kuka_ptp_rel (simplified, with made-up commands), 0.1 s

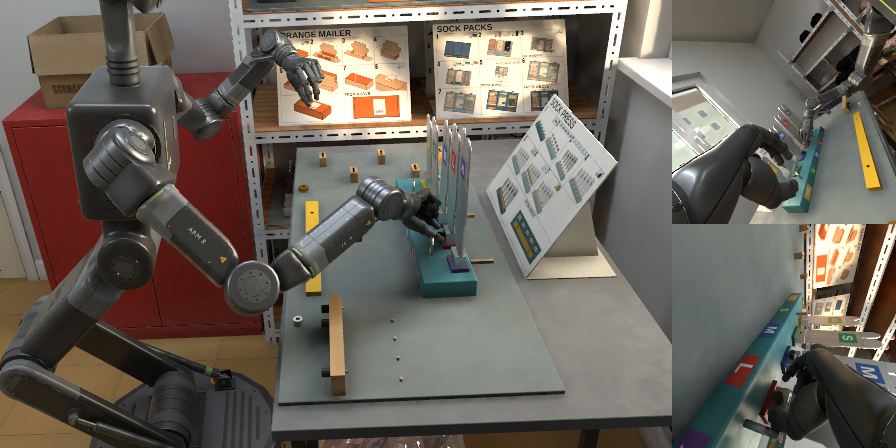R joints 47 25 -33 87 53 -54 -74, 645 -119 75, 74 -5 -67, 7 100 0, 27, tips 15 18 124, 15 77 125, 7 44 69, -10 40 62, -21 38 57. L joints 18 53 22 108 116 -82 -47, 404 312 251, 32 -51 -80, -27 76 -59, 27, tips 15 -26 125, 24 -68 125, 6 -68 126, -10 -40 66, -21 -39 60. Torso joints 255. Base. Camera 331 -1367 807, 7 87 -48, 99 -10 -4

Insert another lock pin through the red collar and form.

R: PTP_REL {A1 -1.63, A2 1.60, A3 0.52, A4 4.00, A5 -0.56, A6 -0.97, A7 2.01}
R: GRIP(27.9)
R: SET_index({index_x -0.1, index_y -1.5, index_z 0.8})
R: SET_ring({ring_x -0.5, ring_y 0.9, ring_z 1.0})
